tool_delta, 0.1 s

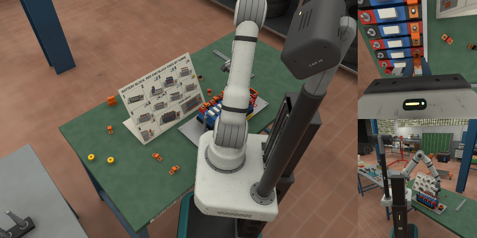R 270 979 1064, 0 100 0, -65 0 76, 19. Base. Camera 1117, -1 76 65, 100 1 0

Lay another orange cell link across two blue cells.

R500500502500499500491 B500500500
